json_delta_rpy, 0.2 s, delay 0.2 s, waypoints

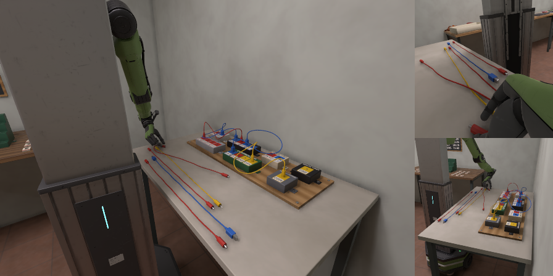R 310 -324 825, -41 -51 -76, -78 62 0, 13, tips 15 27 125, 15 66 125, 6 44 74, -10 40 66. Base. Camera -758 -60 1258, 82 -44 -36, -48 -88 -2

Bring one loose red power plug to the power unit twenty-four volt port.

{"arm": {"position": {"x": 0.8, "y": -0.1, "z": -12.0}, "rotation": {"roll": 0.8, "pitch": -1.3, "yaw": 1.3}, "thumb": {"thumb_x": -0.6, "thumb_y": -1.4, "thumb_z": -0.7}, "index": {"index_x": 0.7, "index_y": 0.0, "index_z": 0.1}, "middle": {"middle_x": -0.2, "middle_y": -0.2, "middle_z": 0.6}, "ring": {"ring_x": 0.0, "ring_y": 0.0, "ring_z": 0.1}}}
